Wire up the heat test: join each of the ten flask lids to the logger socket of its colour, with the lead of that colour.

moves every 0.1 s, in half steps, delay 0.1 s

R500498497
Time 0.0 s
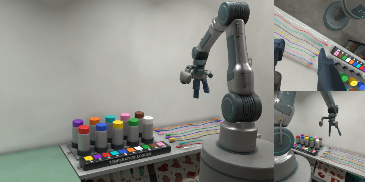C513 R591598643500600500426500433090e605484563

B502505500
B507517500
B513532500
B517543500
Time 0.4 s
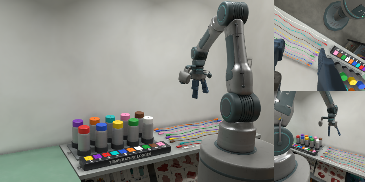C513 R587598641500600500426500433090e602484562

B518547500
B517544499
B514534499
B508518500
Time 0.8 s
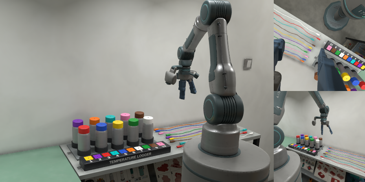C513 R567598634500600500426500433090e584484555

hold
hold
hold
hold
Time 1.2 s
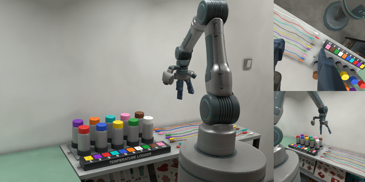C513 R566598633500600500425500433090e580484554

hold
hold
hold
R512514508497506497460
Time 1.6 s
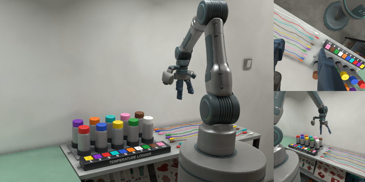C513 R565598633500600500426500433090e580484554

R522532520491514495460
R527540530481528491460
R524536527474540487460
R516524518470548486500
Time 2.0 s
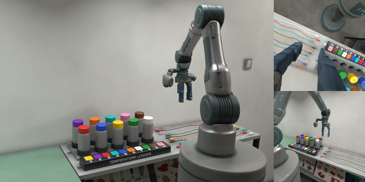C513 R569605638504599490417498445050e579488563

R508514510467550489500
R502504504467550492500
R497498500467550494500
R493492496467550497500
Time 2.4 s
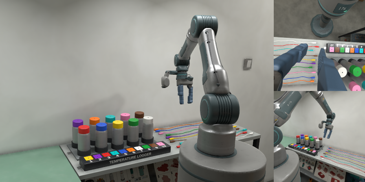C513 R571608641503594466402495479036e578498580

R491488495466550499500
R491488495465550503500
R491488495466550507500
R493490496466550510500
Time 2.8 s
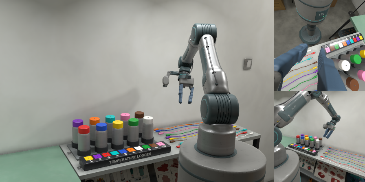C513 R569606640486583445402494516036e581507591

R494490497468550511500
R497494503470552516500
R502498507470552518500
R508506512470552521500
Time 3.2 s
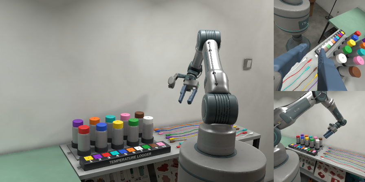C513 R568605641457566439415494552036e589514597

R514514518473552524500
R522526526477550525500
R530534530480548525500
R530536530485534519500
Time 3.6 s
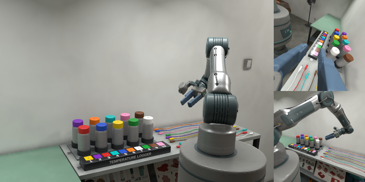C513 R572609646427546449441494580036e602523603

R524530524492520512500
R512518514497508503500
R504506504500504500500
hold
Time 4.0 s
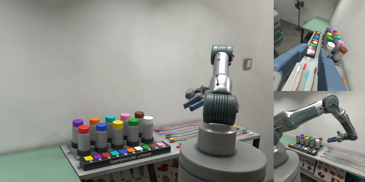C513 R576615651418537457452495588036e610532606

hold
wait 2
R500494494
R498494493
hold
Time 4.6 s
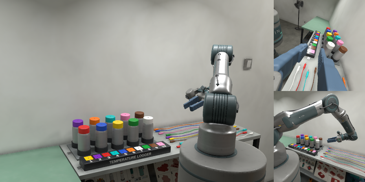C513 R576615651417537458453495588036e610532606

hold
hold
R500500497
R500508497e500516503
R500518497e500528503
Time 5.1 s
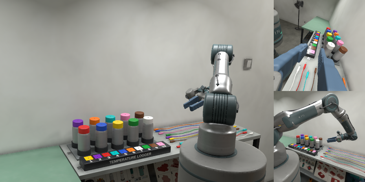C513 R576615651417537458453495588036e610531606

R500530497e500540503
R500540497e500546503
R501550496e500554506
R501550496e502554504
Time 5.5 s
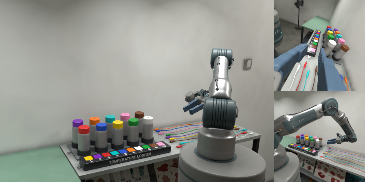C513 R576621651417537458453495588036e610538606

R500546497e502552504
R500538497e500546503
R500538497e500546503
R500536497e499544501
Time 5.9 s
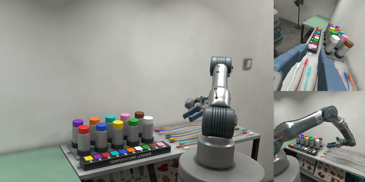C513 R576632651417537458453495588036e610548607

R500538497e500546503
R500536497e500544503
R500536497e500544503
R500534497e499544501
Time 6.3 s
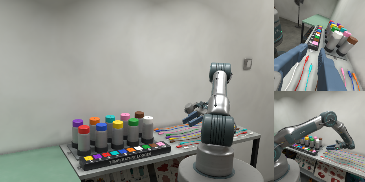C513 R576640650417537458453495588036e610556607

R500538497e499546501
R500538497e500548503
R500538497e500546503
R500540497e500546503
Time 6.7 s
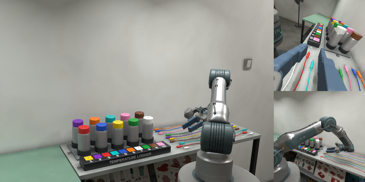C513 R576649650417537458453495588036e610565607

R500536497e500544503
R500536497e500544503
R500534497e499542501
R500534497e499544501
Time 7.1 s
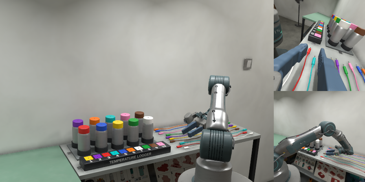C513 R576657650417537458453495588036e610573607

R500528497e499540499
R500516497e499530499
hold
R499498499
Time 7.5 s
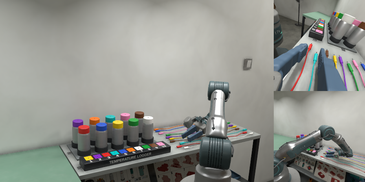C513 R576663650417537458453495588036e610580606

hold
hold
hold
R497506497500514500496
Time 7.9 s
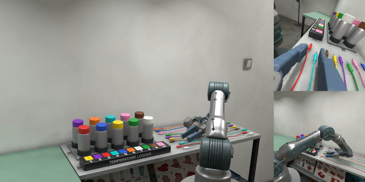C513 R576663651417537458453495588036e610580606

R496514499500530500500
R493520499500544500500
R489522501501550499500
R489522501501542499500
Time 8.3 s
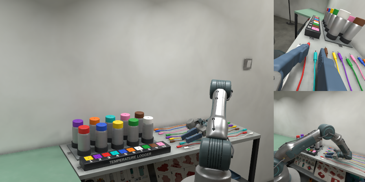C513 R575666651411537473469495595032e612576603

R487518502501528499500
R485512508500514500500
R483510509
R484506518
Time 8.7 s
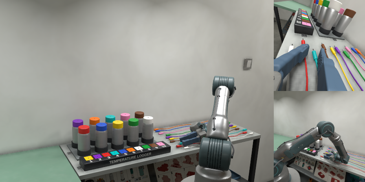C513 R573670652407537494492495599032e613572600

R484506523
R485512522
R488516516504500498466
R491516510
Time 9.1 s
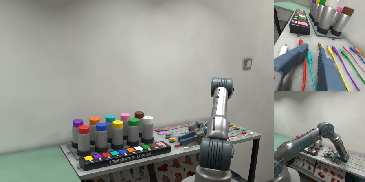C513 R570670655407537493491497600035e612574602

hold
hold
hold
hold
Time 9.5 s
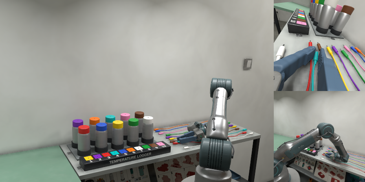C513 R570671656407537493491498600012e611575602

hold
hold
hold
R494486503506498497500
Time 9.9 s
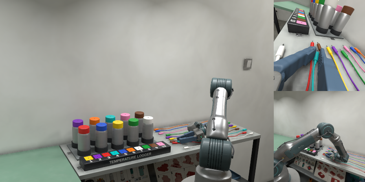C513 R570671656407537493491497600011e611575602

R493458499505494494500
R485424484508482485500
R480404466507470477500
R472402453511460470500
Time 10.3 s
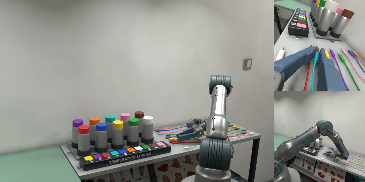C513 R568664656410542490486494599011e608568599

R469416450513456465500
R465428449515454465500
R464436448517454467500
R462444447521454468500
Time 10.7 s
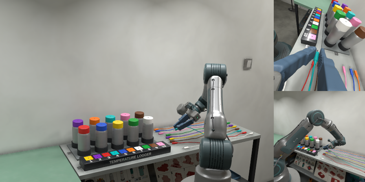C513 R562646646428563471457492590011e596553587

R461450448524454471500
R457456447527454470500
R454462447528456472500
R449468446531456474500
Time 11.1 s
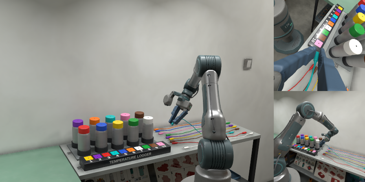C513 R553636636456582464428492569011e584542574

R447472446533456479500
R442480445533458481500
R441486446535458483500
R438494449536456487500
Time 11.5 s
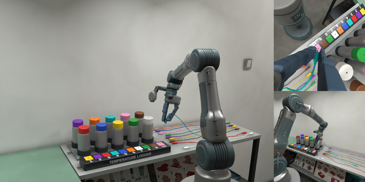C513 R542630625481595475409493541011e576534556

R436500452538456488500
R434508453536458493500
R434514456537456495500
R437522462537456498500
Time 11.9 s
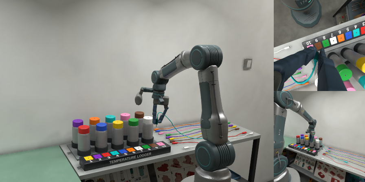C513 R529631615495600497401495509011e574529541

R439532466534456501500
R443544470533454503500
R445556474533454506500
R454568479527460509500
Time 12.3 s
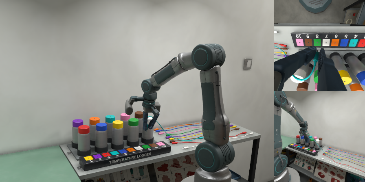C513 R516638608493598521403498476011e574528533

R465576485520468508500
R481568491512482505500
R491552495506492503500
R500528497
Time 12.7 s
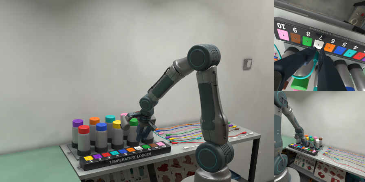C513 R507652605483593533411500454011e570529535

hold
hold
hold
hold
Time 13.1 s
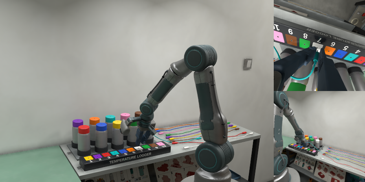C513 R507656605482593533412500453011e568529537

hold
R503500500
R503500503
hold
hold
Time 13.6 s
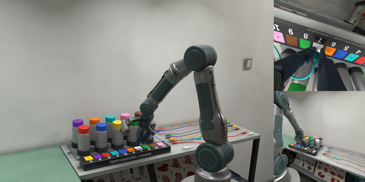C513 R507656605482593533412500453011e567530537

hold
R503506503
R502514507
R500516506
R501510501
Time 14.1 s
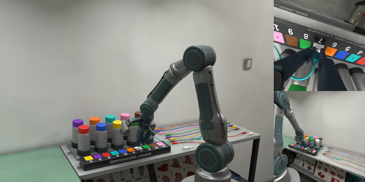C513 R508658606482593533412500453011e566530538

R501508499
R501508499
R501510499
R501508499
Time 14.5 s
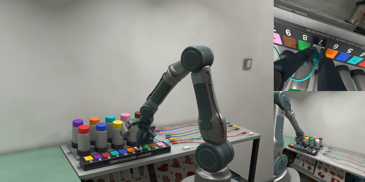C513 R507661606482593533412500453011e565531540

R501506499
hold
hold
hold
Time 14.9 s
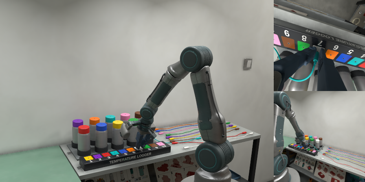C513 R507662606482593534412500453011e564531541

hold
R501502499499500501511
hold
hold
hold
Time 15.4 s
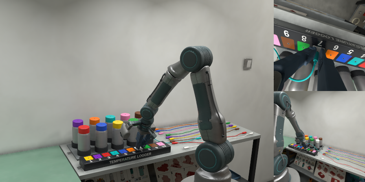C513 R507662606482593533412499453014e564531541

hold
hold
R501496499
R501494496
R505482488499498499500
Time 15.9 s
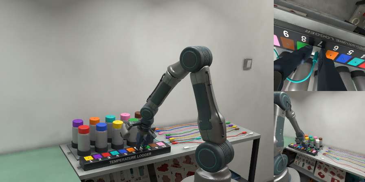C513 R507662606482593533412499453022e564531541

R510464480497498497500
R519436482491494495500
R525408490483488492500
R533390506474480487514
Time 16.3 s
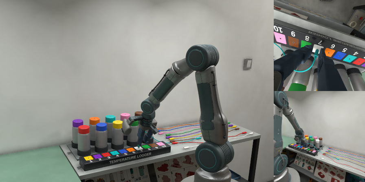C513 R510653603483594529413500450022e569529536

R542384522467474483500
R554392536464466478500
R569406544463462475500
R583428546468458473500
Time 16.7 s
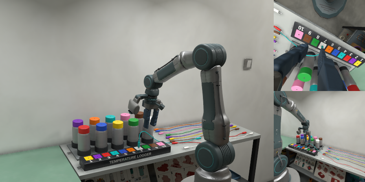C513 R519631608492600504425497434036e575528534

R596450547473456473500
R604468546477454471500
R613482546479454470500
R617494547482452470500
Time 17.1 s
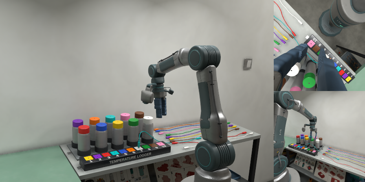C513 R539621618512598486449495414036e573530544

R620504550486452468500
R620514550490452466500
R618520551493452466500
R616528554496452466500
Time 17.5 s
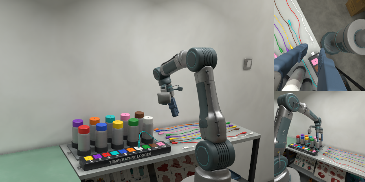C513 R563623628537592485479493402036e572533553

R613534557498452463500
R605542560501454460500
R595546565504456460500
R584554571508460459500
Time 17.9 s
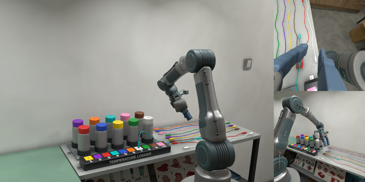C513 R585631640561579500510492401036e572535559

R571564576512464457500
R555576582515468454500
R541584583516472455500
R529588575517476461500
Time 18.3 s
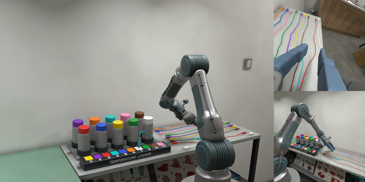C513 R599644656579557521530493405036e569543572

R521584560516482471500
R516574539512490481500
R514560523508494488500
R510538509
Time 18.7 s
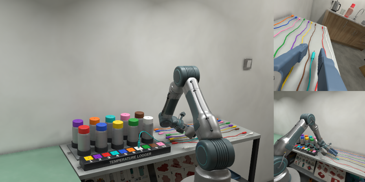C513 R603661667586539533538495408036e564558590

R506516503
hold
hold
hold
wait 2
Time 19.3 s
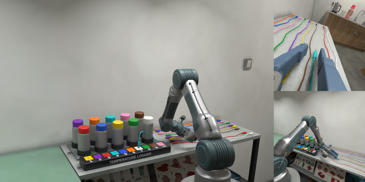C513 R604665668586538535539495408036e564563594

R498498496
hold
R497496497
hold
hold
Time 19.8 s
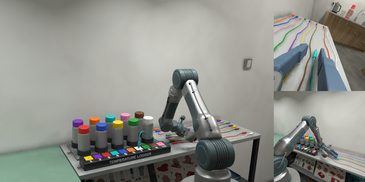C513 R604665668586538535539495408036e563563594

R510510504500500500485
R520522510
R526524510500498500500
R521516500
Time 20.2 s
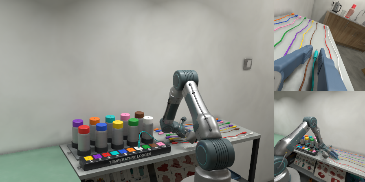C513 R606668670586538534539495408021e564564596

R518506486
R512502478
R510502480
R509508484
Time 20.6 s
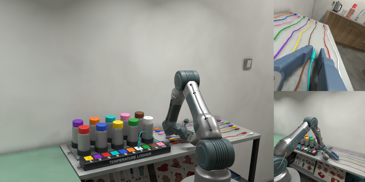C513 R610670668586538535540495408021e566565597

R507508490
R505508491499502499478
hold
hold
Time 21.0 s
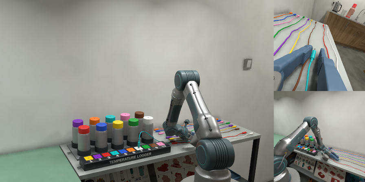C513 R610670667586537536540496408022e566565596

hold
R503504494
hold
hold
R491482486496502502500
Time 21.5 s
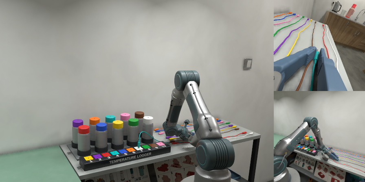C513 R610670667586537536540496408011e566565597

R479456475496504504500
R465424468495506509500
R457404461494510513500
R450392457492514517500
